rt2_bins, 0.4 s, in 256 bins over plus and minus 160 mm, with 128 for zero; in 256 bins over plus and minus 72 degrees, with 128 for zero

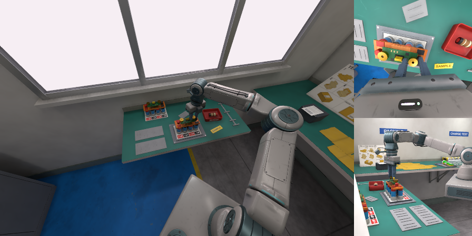R 462 364 123, -1 1 -100, 89 -46 -1, 31. Base. Head 32 50. Camera -11 191 694, 55 34 -76, 53 -85 0

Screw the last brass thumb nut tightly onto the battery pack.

0 128 128 128 128 128 131 221 128 128 128 128 128
